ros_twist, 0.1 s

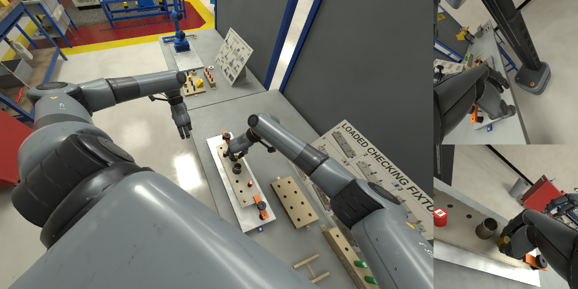R 451 158 89, 0 0 -100, -69 72 0, 10, tips 16 33 123, 25 61 125, 6 58 124, -14 43 56. L 401 430 144, 0 1 -100, 50 87 1, 42, tips 17 -17 124, 26 -76 125, 6 -76 124, -13 -40 66. Base. Camera 109 39 729, 46 31 -83, 56 -83 0

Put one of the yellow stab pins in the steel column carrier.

right_twist: {linear: {x: 0.000, y: 0.000, z: 0.000}, angular: {x: 0.00, y: 0.00, z: 0.00}}
right_gripper: {position: 0.000}
right_thumb: {thumb_x: -0.010, thumb_y: -0.060, thumb_z: 0.020}
right_index: {index_x: 0.000, index_y: 0.030, index_z: 0.010}
right_middle: {middle_x: 0.000, middle_y: 0.010, middle_z: 0.010}
right_ring: {ring_x: 0.000, ring_y: 0.000, ring_z: 0.000}
left_twist: {linear: {x: 0.000, y: 0.000, z: 0.000}, angular: {x: 0.00, y: 0.00, z: 0.00}}
left_gripper: {position: 0.042}
left_thumb: {thumb_x: 0.000, thumb_y: 0.000, thumb_z: 0.000}
left_index: {index_x: 0.000, index_y: 0.000, index_z: 0.000}
left_middle: {middle_x: 0.000, middle_y: 0.000, middle_z: 0.000}
left_ring: {ring_x: 0.000, ring_y: 0.000, ring_z: 0.000}
cmd_vel: {linear: {x: 0.000, y: 0.000}, angular: {z: 0.00}}
